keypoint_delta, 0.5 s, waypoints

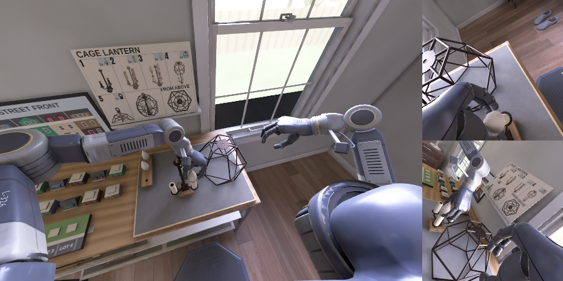R 222 391 348, -32 94 14, -86 -35 37, 36, tips 15 21 124, 23 72 125, 6 72 125, -10 40 66, -21 39 59. L -77 531 287, -27 93 -25, -87 -35 -34, 40, tips 15 -19 125, 24 -74 125, 6 -74 125, -10 -40 66, -22 -39 60. Base. Camera 704, 0 74 68, 100 0 0

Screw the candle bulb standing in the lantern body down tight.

R500500500496498501504501498t500500500i500500500m500500500r500500500l500500499 L477500513577509468512491481t500495500i499506500m500509500r500500500l500500500 B500500500
